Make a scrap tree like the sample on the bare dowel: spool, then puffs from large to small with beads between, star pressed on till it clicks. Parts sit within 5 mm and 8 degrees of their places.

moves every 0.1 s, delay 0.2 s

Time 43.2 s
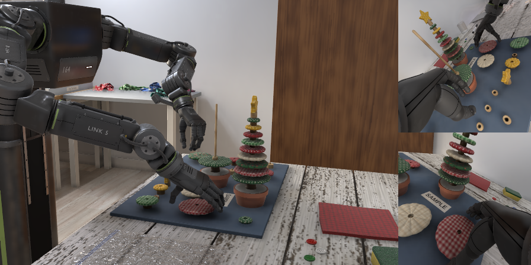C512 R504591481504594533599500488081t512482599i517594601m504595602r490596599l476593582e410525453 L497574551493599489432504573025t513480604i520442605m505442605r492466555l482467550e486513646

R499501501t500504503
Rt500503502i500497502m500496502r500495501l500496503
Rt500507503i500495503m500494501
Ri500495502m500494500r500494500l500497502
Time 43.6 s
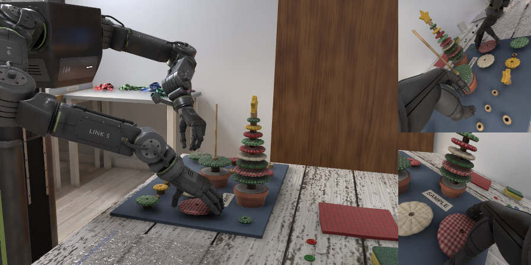C512 R504593482505594533599499488081t512485602i517593602m504592604r490591602l476589585e411525453 L497574551493599489432504573025t513480604i520442605m505442605r492466555l482467550e486513646

Rt500505502i500495502r500494500l500496502
Rt500502500i501500500m500499500r500497500l500498501
Rt500507502i500499500
Rt501513504i500497501m500498501
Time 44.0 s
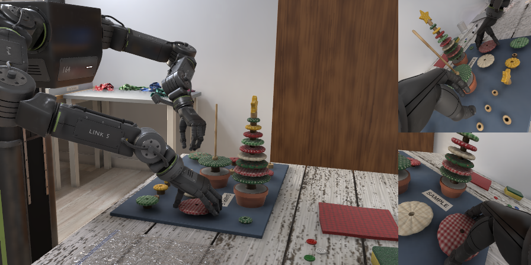C512 R504593482505594533599499488081t512489603i517588605m504587605r490584602l476584588e411525453 L497574551493599489432504573025t513480604i520442605m505442605r492466555l482467550e486513646

Rt501515504i500495502m500497501
Rt500515504i500494502m500495501r500499500
R500497501t500513503i499493502m500493500r500498500l500499501 L500502501
R500483504t499511502i499492502 L500513501
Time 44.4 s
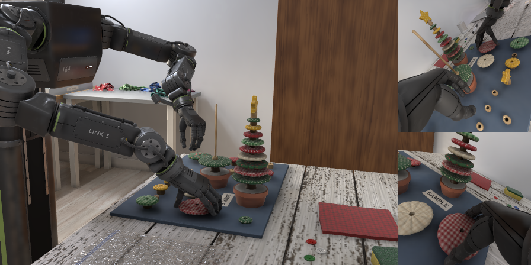C512 R504593482505594533599499488081t513492604i518589604m504588605r490583602l476583588e411525453 L497574551493599489432504573025t513480604i520442605m505442605r492466555l482467550e486513646

R501468508e500486493 L499524501
R503454515 L499532501
R504447522t500513503i500494502m500495501 L499531501
R505444525 L499522501
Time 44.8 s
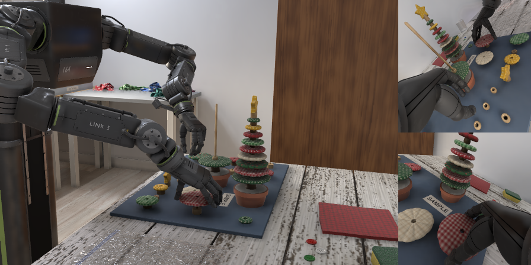C512 R505586483505594533599499488081t513491604i517587605m503587605r490582602l476581589e410523452 L497580551493599489432503573025t513480604i520442605m505442605r492466555l482467550e485515646

R506443526
R506443526
R506443527
R506443526e517481501
